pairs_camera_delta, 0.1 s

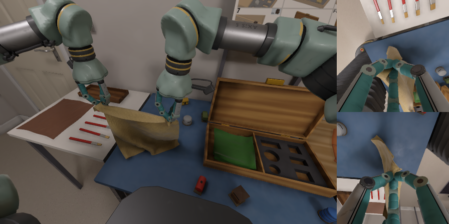R 3 9 422, -12 74 66, -64 45 -62, 0, tips 0 -6 147, 7 7 147, -4 4 147. L -233 -36 471, 0 77 64, 3 -64 76, 0, tips 0 6 148, 6 -3 148, -10 -4 147. Base. Head 15 40. Camera 525, 0 -76 -65

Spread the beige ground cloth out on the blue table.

R: position x=+19 y=-45 z=+2 rotation rx=+0.9 ry=-4.4 rz=-5.7 grip=+14 thumb thumb_x=+0 thumb_y=+18 thumb_z=-11 index index_x=-19 index_y=-14 index_z=-14 middle middle_x=+20 middle_y=-13 middle_z=-15 | L: position x=+17 y=-45 z=+3 rotation rx=+0.4 ry=-5.7 rz=-4.9 grip=+17 thumb thumb_x=+0 thumb_y=-20 thumb_z=-12 index index_x=-23 index_y=+13 index_z=-17 middle middle_x=+23 middle_y=+13 middle_z=-16 | base forward=+0 left=+0 turn_left=+0.0
